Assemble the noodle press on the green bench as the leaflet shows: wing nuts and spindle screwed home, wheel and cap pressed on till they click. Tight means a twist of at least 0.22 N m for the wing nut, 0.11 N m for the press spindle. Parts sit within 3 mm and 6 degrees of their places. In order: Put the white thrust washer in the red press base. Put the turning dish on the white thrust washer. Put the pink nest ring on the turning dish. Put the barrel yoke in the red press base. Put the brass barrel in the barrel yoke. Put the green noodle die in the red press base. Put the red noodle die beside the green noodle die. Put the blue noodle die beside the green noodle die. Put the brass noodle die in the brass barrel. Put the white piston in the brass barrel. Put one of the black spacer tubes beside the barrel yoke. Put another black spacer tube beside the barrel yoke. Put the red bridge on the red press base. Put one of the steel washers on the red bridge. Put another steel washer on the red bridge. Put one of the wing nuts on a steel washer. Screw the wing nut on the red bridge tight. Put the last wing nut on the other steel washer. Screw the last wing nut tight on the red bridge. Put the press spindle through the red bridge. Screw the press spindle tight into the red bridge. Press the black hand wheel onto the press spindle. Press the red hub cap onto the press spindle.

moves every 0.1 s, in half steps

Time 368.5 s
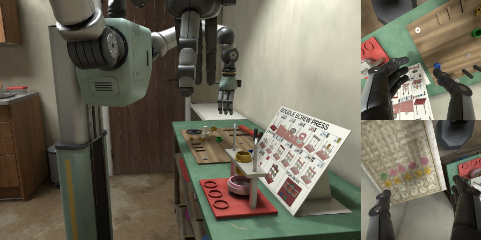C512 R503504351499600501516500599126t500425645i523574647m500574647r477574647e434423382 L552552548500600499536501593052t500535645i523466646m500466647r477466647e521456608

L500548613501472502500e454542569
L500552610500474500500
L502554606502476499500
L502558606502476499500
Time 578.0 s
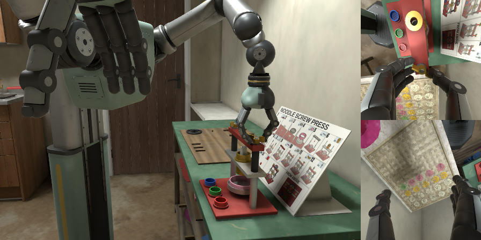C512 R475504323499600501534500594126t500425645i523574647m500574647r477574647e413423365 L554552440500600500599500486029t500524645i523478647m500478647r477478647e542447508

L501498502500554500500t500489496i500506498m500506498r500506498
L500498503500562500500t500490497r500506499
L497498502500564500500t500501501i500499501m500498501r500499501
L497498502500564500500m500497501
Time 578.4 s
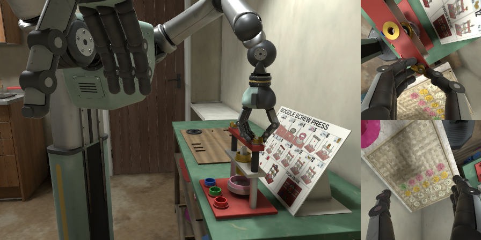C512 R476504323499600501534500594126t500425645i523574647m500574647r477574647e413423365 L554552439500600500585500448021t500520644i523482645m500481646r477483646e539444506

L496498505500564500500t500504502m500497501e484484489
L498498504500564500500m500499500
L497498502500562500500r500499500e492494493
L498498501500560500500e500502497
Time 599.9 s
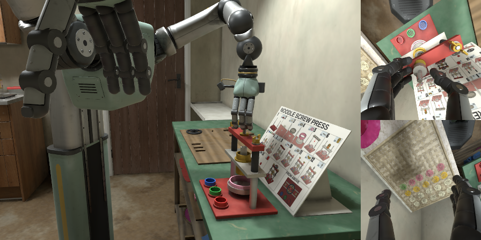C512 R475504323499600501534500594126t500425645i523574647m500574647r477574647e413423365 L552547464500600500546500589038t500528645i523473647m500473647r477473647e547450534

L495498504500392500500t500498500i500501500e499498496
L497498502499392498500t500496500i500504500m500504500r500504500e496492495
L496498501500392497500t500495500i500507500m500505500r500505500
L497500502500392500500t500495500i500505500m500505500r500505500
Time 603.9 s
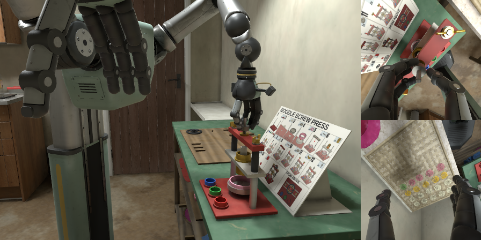C512 R475504323499600501534500594126t500425645i523574647m500574647r477574647e413423365 L551548463500600500422500437033t500522644i523486644m500471647r477486644e540437528

Li500488502m500499499r500489502
Lt500504501m500502500r500493502
L500500503498476501500i500496501m500503500r500496501
L501500502498432501500m500503500
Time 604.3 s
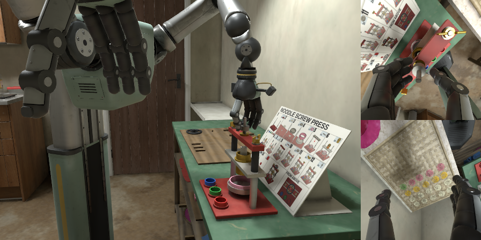C512 R475504323499600501534500594126t500425645i523574647m500574647r477574647e413423365 L551548463500600500427500431040t500529645i523474646m500471647r477475647e540438528

L503500500499402498500
L501500502500392500500i500499500r500499500
L501498502500392500500
L500498503502392499500e512520503
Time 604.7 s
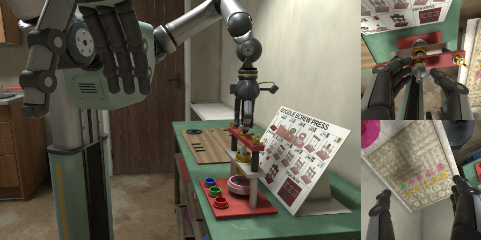C512 R475504323499600501534500594126t500425645i523574647m500574647r477574647e413423365 L551548462500600499497499400039t500529645i523473646m500473647r477473647e544444531

L500500503502392499500
L501498504500392500500
L501498504500392500500e509518506
L501500504500390500500
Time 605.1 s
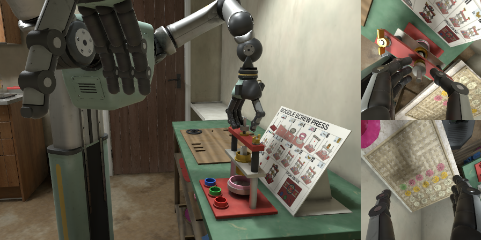C512 R475504323499600501534500594126t500425645i523574647m500574647r477574647e413423365 L552548463500600499572500430039t500529645i523473646m500473647r477473647e546448532

L499500506500392500500
L499498506500392500500e510518503
L499498506500392500500
L498498504500392500500e503508500
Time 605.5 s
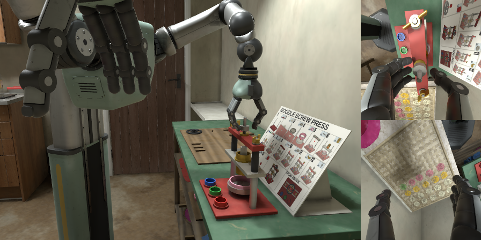C512 R475504323499600501534500594126t500425645i523574647m500574647r477574647e413423365 L552548463500600499600500505039t500529645i523473646m500473647r477473647e548452534

L496500505500392500500e498496497
L496498505500392500500
L496498505500392500500e502504499
L498500504500392500500e496494495
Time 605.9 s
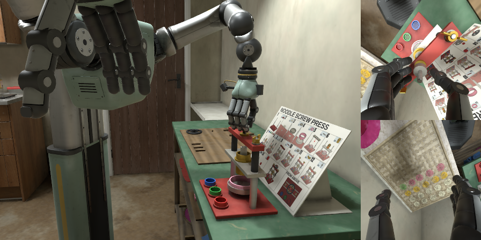C512 R475504323499600501534500594126t500425645i523574647m500574647r477574647e413423365 L552548464500600499564501577039t500529645i523473646m500473647r477473647e548452535

L497500502500390500500t500499500m500501500
L495500504500392500500t500495499i500502500m500503499r500502500e504510499
L495498504500392500500t500498500i500501500m500502500r500501500e502504499
L497498502500392500500t500496500i500504500m500505500r500505500e495490494
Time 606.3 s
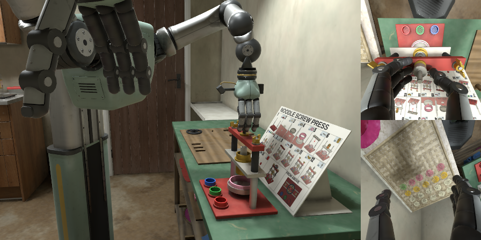C512 R475504323499600501534500594126t500425645i523574647m500574647r477574647e413423365 L551548464500600499487501599035t500526645i523474646m500474646r477474647e549453535

L496498501500390500500t500494500i500507500m500507500r500507500e497492492
L496498501500392500500t500495500i500510500m500505500r500510500
L497500502500418500500t500495500i500504500m500500499r500505500
L498500504500460500500t500495500i500505500m500500499r500505500
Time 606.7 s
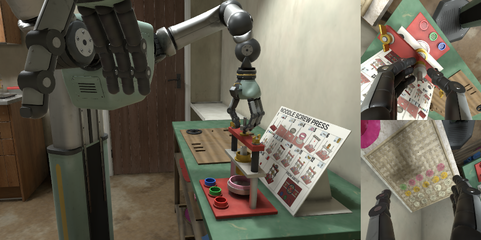C512 R475504323499600501534500594126t500425645i523574647m500574647r477574647e413423365 L551548463500600500423500563028t500522645i523482646m500477647r477483647e549453534

Lt500498500i500501500m500503499r500501500
Lt500491496i500505498m500509498r500505498
Lt500483493i500508497m500514497r500508497
L500498503500512500500t500479490i500510496m500516495r500510496e496492495
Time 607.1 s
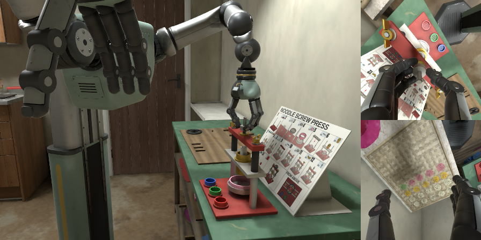C512 R475504323499600501534500594126t500425645i523574647m500574647r477574647e413423365 L551548464500600500420500560026t500519644i523485645m500476647r477486646e549454534

L500498503500534500500
L501498502500550500500i500505499m500518495r500505499
L501498502498556501500t500482492i500502500m500519495r500502500
L501498502498570501500e493486498
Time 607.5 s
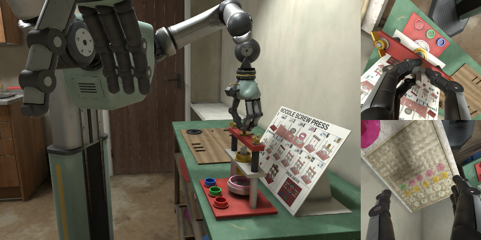C512 R475504323499600501534500594126t500425645i523574647m500574647r477574647e413423365 L551549464500600500443500582024t500517644i523494643m500476647r477494643e548452534

L503498500500590500500t500483493i500499500m500518495
L503498500500604500500t500484494i500499501r500499500
L503498500498610501500t500485494i500498501m500517495e491480492
L504498499498612501500t500485494
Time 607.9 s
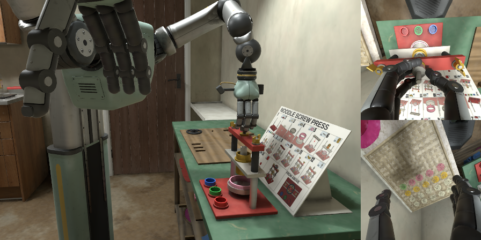C512 R475504323499600501534500594126t500425645i523574647m500574647r477574647e413423365 L551549464500600500513500599024t500518644i523493643m500476647r477493643e546448533

L503498498500610500500t500486495m500516496r500498501
L500498497499610498500t500487495e486480485
L500498497499610498500i500499501
L500498497500610500500t500487495m500515496
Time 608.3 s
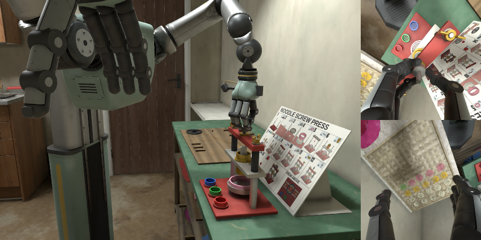C512 R475504323499600501534500594126t500425645i523574647m500574647r477574647e413423365 L552549464500600500575500566024t500518644i523492644m500476647r477492644e544444532

L499498496498612501500t500488495i500499500m500514496e487478482
L499498496498612501500i500499500
L496498495499612498500t500489496m500513496
L495498496499610498500
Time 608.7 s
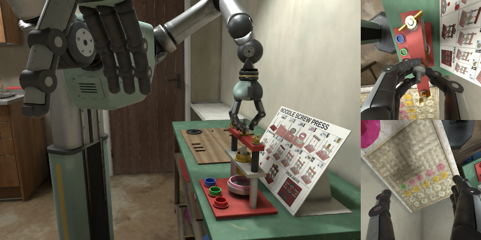C512 R476504323499600501534500594126t500425645i523574647m500574647r477574647e413423365 L552549463500600500598500479025t500518644i523491644m500476647r477492644e541439529

L495498496498610501500i500499500e497496492
L495498496498610501500
L494498499498612501500t500488496i500501500m500514496e503504498
L493498500500610500500
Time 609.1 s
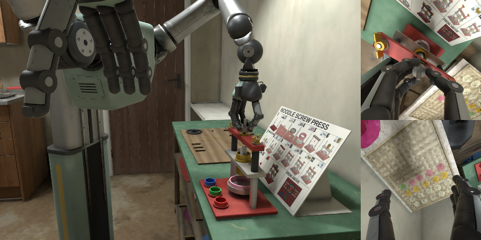C512 R476504323499600501534500594126t500425645i523574647m500574647r477574647e413423365 L552550463500600500559500419025t500518644i523490644m500476647r477492644e541438528

L493498500500610500500e503504498
L491498502498610501500m500516496r500501500
L492498503498610501500t500490496m500515496e501502502
L494498505497610500500t500495498m500508498r500501500e503504500
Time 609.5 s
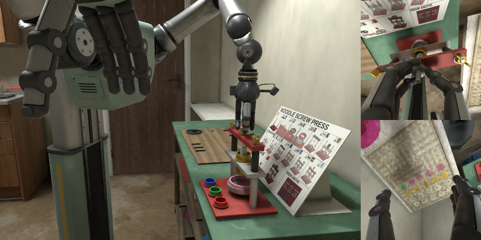C512 R475504323499600501534500594126t500425645i523574647m500574647r477574647e413423365 L551550462500600500471500404025t500518645i523491644m500475648r477492644e541438527

L494498505498610501500t500501500m500501500r500499500e498496497
L496498505500586500500i500499500m500499500
L498498504500540500500i500498500r500498500
Lt500501500m500499500r500498500
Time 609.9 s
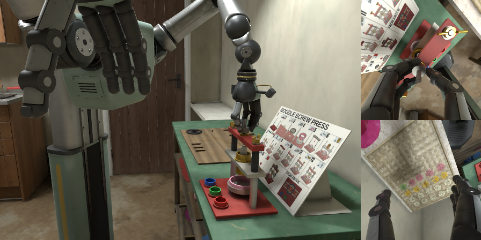C512 R475504323499600501534500594126t500425645i523574647m500574647r477574647e413423365 L550550463500600500422500437028t500519645i523491644m500474648r477491644e540437527

Li500498500m500499500r500498500
Lt500505499i500494500m500495499r500494500
Lt500510499i500487501m500493499r500486501
Lt500509500i500486502m500495499r500486502
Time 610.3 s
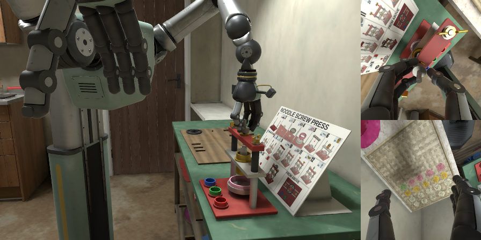C512 R476504323499600501534500594126t500425645i523574647m500574647r477574647e413423365 L551550463500600500422500437036t500523644i523485644m500470647r477485645e540437527

Lt500506501i500489502m500499500r500489502
L497498502500494500500t500502500m500502499
L500500503499456498500i500497501m500503500
L501500502499414498500m500503500
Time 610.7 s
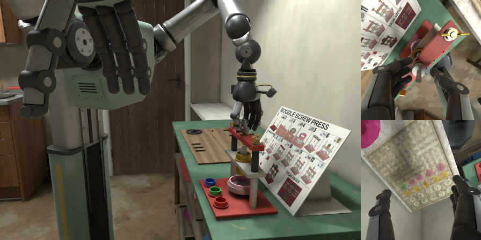C512 R475504323499600501534500594126t500425645i523574647m500574647r477574647e413423365 L551550463500600500432500427042t500529645i523474646m500469647r477474647e540438528

L501500502500396500500m500503500r500499500
L501500502500390500500m500503500e512520503
L501498502500390500500
L500498503502392499500
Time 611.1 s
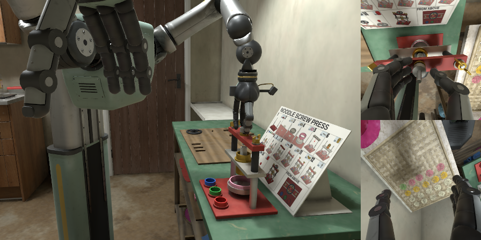C512 R476504323499600501534500594126t500425645i523574647m500574647r477574647e413423365 L551550462500600499506500400039t500529644i523474647m500473647r477473647e543443530

L501500504502392499500
L501500504500390500500e512522506
L501498504499390498500
L501498504499392498500
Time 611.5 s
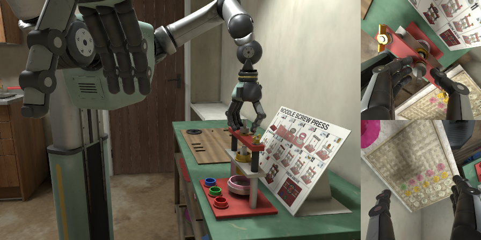C512 R475504323499600501534500594126t500425645i523574647m500574647r477574647e413423365 L552550463500600500578499438038t500529644i523474647m500473647r477473647e546448532

L499500506500394500500
L499500506500392500500e507516500
L496498505500392500500
L496498505500392500500
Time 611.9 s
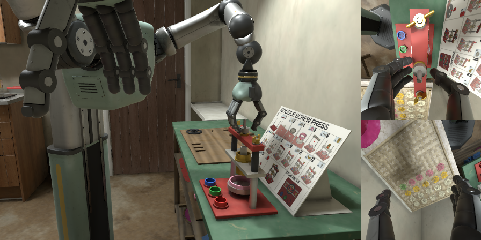C512 R475504323499600501534500594126t500425645i523574647m500574647r477574647e413423365 L552550463500600500599500514038t500529644i523474647m500473647r477473647e548452533

L496500505500390500500e506514501
L498500504500390500500e498496497
L498498504500392500500
L495498504500392500500t500499501i500501500m500502500r500502500e503504500
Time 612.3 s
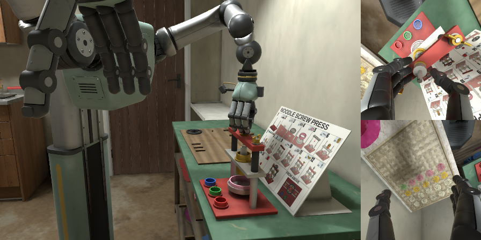C512 R475504323499600501534500594126t500425645i523574647m500574647r477574647e413423365 L552550464500600500564500577038t500529644i523474647m500473647r477473647e549453534

L495498504500390500500t500499500m500501500r500501500e498492497
L495498504500392500500t500494499i500504499m500504499r500504499
L495500504500392500500t500498500i500503500m500503500r500503500e502506499
L497500502500390500500t500495500i500506500m500506500r500505500e496494495
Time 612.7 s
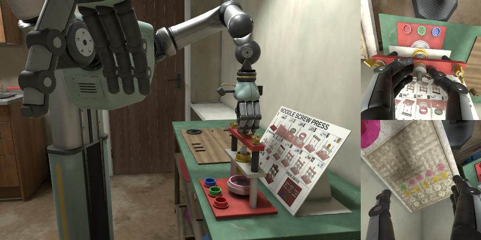C512 R475504323499600501534500594126t500425645i523574647m500574647r477574647e413423365 L551550464500600500487500599034t500526644i523476646m500475646r477476646e549453534

L496498501502392499500t500493500i500508500m500499500r500508500
L496498501500400500500t500490500m500499500r500510500e505510496
L498500504499438498500t500496500i500505500r500504500
L499498506499476498500t500501500i500505500r500504500
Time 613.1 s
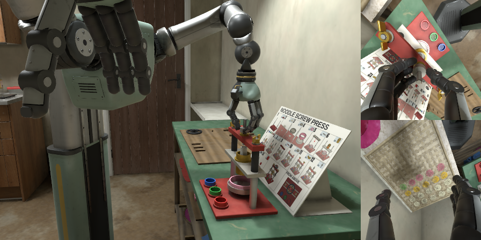C512 R475504323499600501534500594126t500425645i523574647m500574647r477574647e413423365 L551550464500600500421500561028t500520645i523484646m500474647r477485646e549454534

L500498503500496500500t500491497i500504499m500506499r500503499
Lt500481491i500509496m500513496r500509496
Lt500472486i500512494m500517494r500513494
L498498501500508500500t500475487m500517495r500510496
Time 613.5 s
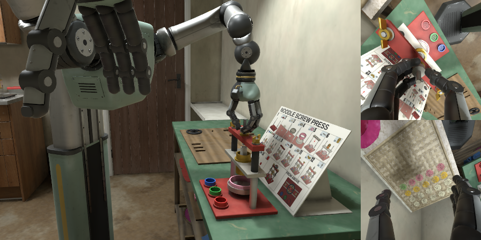C512 R475504323499600501534500594126t500425645i523574647m500574647r477574647e413423365 L550550464500600500420500560024t500516643i523492643m500475647r477492643e549454534

L503498500500546500500t500476488i500506498m500519494r500507498
L504498499498588501500m500522494
L506498498498606501500r500501500e491480494
L506498498498610501500r500499501
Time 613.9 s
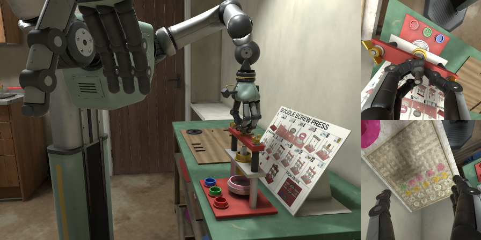C512 R475504323499600501534500594126t500425645i523574647m500574647r477574647e413423365 L551550465500600500462500593024t500515643i523498641m500474647r477499641e548452534

L505498496499610498500t500479489m500521494r500499500
L504498495500612500500e490478487
L502498493498612501500t500480490i500499500m500520494
L501498492498610501500t500480491i500499501r500499501e489478486
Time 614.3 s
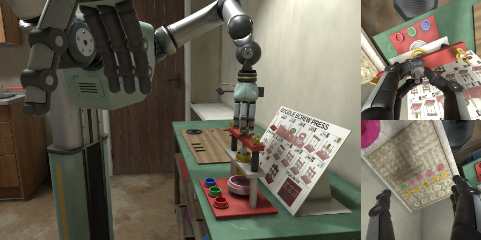C512 R476504323499600501534500594126t500425645i523574647m500574647r477574647e413423365 L552551465500600500543500590024t500515643i523498641m500474647r477498641e546448533

L500498493500610500500
L497498492500610500500
L496498491498612501500e487480482
L495498494498612501500e484476482
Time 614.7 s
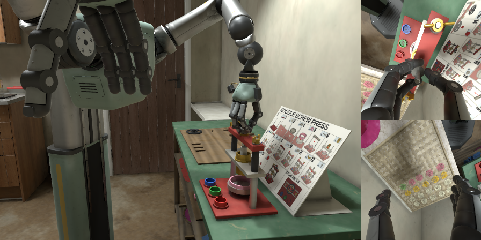C512 R476504323499600501534500594126t500425645i523574647m500574647r477574647e413423365 L553551464500600500592500540024t500515644i523497642m500474647r477497642e544443530

L494498495499610498500t500481491i500499500m500519495e484478482
L491498494500612500500t500482492r500499500e489484486
L490498497498612501500t500483492e500500493
L490498497498606501500m500518495e499498496
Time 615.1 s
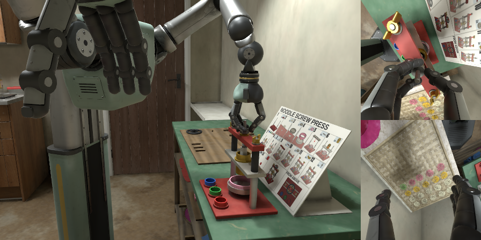C512 R476504323499600501534500594126t500425645i523574647m500574647r477574647e413423365 L553551463500600500587500450024t500515644i523496642m500474647r477497642e542440528

L490498500500580500500t500483492
L491498502500554500500
L492498503500542500500e503504500
L492498503498538501500e509512506
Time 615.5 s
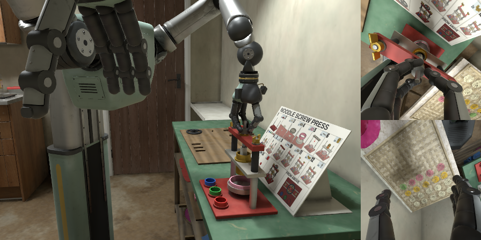C512 R475504323499600501534500594126t500425645i523574647m500574647r477574647e412423365 L552551462500600500555500416024t500515644i523496642m500474647r477496642e541439527

L492498503498538501500e507508502
L494498505500538500500
L494498505500538500500
L494498505500538500500
